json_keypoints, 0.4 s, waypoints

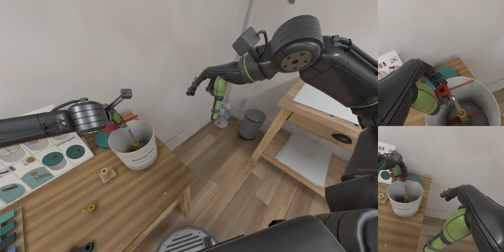R 394 -135 396, 0 39 -92, 95 28 12, 96, tips 15 -12 123, 24 105 124, 6 106 125, -10 40 66, -22 39 59. L 536 146 256, 30 -20 -93, -85 -50 -17, 21, tips 15 -27 124, 23 -63 125, 6 -63 125, -10 -43 56, -22 -42 51. Base. Camera 101 -21 622, 68 -18 -71, -25 -97 0
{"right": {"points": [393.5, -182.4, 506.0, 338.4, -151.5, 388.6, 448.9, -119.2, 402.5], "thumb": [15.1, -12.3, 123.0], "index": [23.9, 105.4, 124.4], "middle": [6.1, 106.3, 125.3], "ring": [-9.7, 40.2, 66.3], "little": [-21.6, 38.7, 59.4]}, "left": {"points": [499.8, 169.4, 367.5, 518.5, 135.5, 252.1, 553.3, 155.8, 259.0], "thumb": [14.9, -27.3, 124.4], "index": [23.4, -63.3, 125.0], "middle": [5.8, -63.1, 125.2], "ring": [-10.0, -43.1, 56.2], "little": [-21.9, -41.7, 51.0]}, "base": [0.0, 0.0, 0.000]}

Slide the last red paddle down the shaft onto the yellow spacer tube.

{"right": {"points": [393.6, -182.6, 505.9, 338.6, -151.8, 388.5, 449.1, -119.4, 402.5], "thumb": [14.9, -12.0, 123.1], "index": [23.1, 105.6, 124.3], "ring": [-9.6, 40.4, 66.5], "little": [-21.5, 38.7, 59.3]}, "left": {"points": [499.5, 158.2, 367.1, 525.5, 128.0, 253.2, 547.7, 141.2, 257.8], "thumb": [15.9, -43.3, 120.2], "index": [22.5, -57.6, 123.3], "middle": [6.3, -54.5, 122.4], "ring": [-10.2, -42.5, 55.9], "little": [-21.6, -41.7, 50.9]}, "base": [-0.1, 0.0, 0.000]}
